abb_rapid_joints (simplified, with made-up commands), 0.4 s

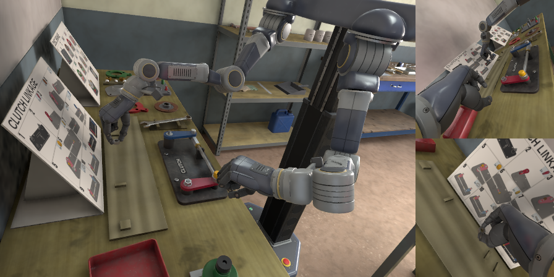R joints -24 58 31 40 -12 -58 -23, 699 -25 71, 1 0 -100, 91 40 0, 6, tips 15 32 124, 15 61 126, 6 45 63, -10 42 56, -22 42 51. L joints 60 29 -26 81 79 -96 -74, 477 310 129, 27 -38 -88, -50 73 -47, 13, tips 15 -27 124, 16 -66 125, 6 -43 74, -10 -40 66, -21 -39 60. Torso joints 659. Base. Camera 741 694 527, -38 -77 -51, -92 36 15
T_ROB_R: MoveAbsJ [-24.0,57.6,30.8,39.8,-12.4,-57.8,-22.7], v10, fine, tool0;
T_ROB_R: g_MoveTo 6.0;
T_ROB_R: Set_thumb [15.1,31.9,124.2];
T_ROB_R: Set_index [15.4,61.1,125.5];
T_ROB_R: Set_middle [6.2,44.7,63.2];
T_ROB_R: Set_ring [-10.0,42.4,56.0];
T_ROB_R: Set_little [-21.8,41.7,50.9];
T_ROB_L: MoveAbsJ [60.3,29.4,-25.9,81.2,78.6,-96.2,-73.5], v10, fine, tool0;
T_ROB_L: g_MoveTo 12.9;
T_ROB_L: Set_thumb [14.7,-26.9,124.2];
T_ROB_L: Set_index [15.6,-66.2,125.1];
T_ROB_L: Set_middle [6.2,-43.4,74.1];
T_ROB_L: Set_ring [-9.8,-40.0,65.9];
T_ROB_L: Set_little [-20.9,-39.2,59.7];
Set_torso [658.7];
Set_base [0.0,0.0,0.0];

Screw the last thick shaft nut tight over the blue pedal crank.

T_ROB_R: MoveAbsJ [-29.8,48.7,33.8,63.3,-6.1,-73.7,-32.8], v300, fine, tool0;
T_ROB_R: g_MoveTo 0.0;
T_ROB_R: Set_thumb [16.0,41.4,121.7];
T_ROB_R: Set_index [16.6,52.4,122.6];
T_ROB_R: Set_middle [6.2,44.7,63.1];
T_ROB_R: Set_ring [-10.0,43.0,55.7];
T_ROB_R: Set_little [-21.5,41.9,51.0];
T_ROB_L: g_MoveTo 12.7;
T_ROB_L: Set_thumb [14.8,-26.8,124.2];
T_ROB_L: Set_index [15.4,-66.5,125.2];
T_ROB_L: Set_middle [5.7,-43.6,74.3];
T_ROB_L: Set_ring [-9.8,-40.0,65.5];
T_ROB_L: Set_little [-21.4,-39.3,58.9];
Set_base [0.1,0.0,0.0];
